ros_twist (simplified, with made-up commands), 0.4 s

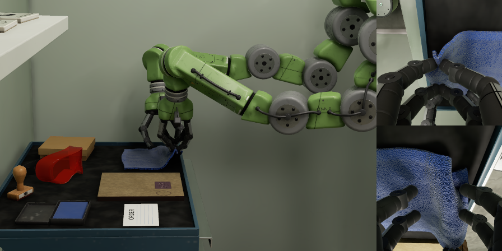R 615 -82 37, -8 33 -94, -97 -22 0, 51, tips 18 -33 146, 18 33 146, -18 34 147, -18 -33 146. L 573 14 67, 3 -34 -94, 100 9 0, 1, tips 18 7 147, 18 -10 148, -18 -5 147, -18 5 147. Camera 483 1643 518, 3 -97 -24, -100 -4 2

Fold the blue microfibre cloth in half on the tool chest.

right_twist: {linear: {x: 0.000, y: 0.001, z: -0.017}, angular: {x: 0.00, y: 0.00, z: 0.00}}
right_gripper: {position: 0.050}
right_thumb: {thumb_x: 0.000, thumb_y: 0.000, thumb_z: 0.000}
right_index: {index_x: 0.000, index_y: 0.000, index_z: 0.000}
right_middle: {middle_x: 0.000, middle_y: 0.000, middle_z: 0.000}
right_ring: {ring_x: 0.000, ring_y: 0.000, ring_z: 0.000}
left_twist: {linear: {x: 0.000, y: 0.000, z: 0.000}, angular: {x: 0.00, y: 0.00, z: 0.00}}
left_gripper: {position: 0.000}
left_thumb: {thumb_x: 0.000, thumb_y: 0.000, thumb_z: 0.000}
left_index: {index_x: 0.000, index_y: 0.000, index_z: 0.000}
left_middle: {middle_x: 0.000, middle_y: 0.000, middle_z: 0.000}
left_ring: {ring_x: 0.000, ring_y: 0.000, ring_z: 0.000}
